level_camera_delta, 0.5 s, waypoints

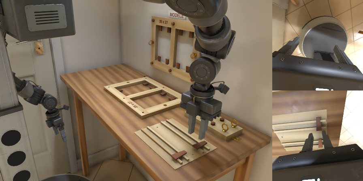R 187 405 592, -1 100 0, 64 0 -77, 28. L -413 730 1035, 18 98 -4, 63 -15 -77, 110. Base. Camera 1270, 0 41 91, 100 0 0

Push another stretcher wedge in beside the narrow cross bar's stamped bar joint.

R503542496500504499500 L500500500 B500500500
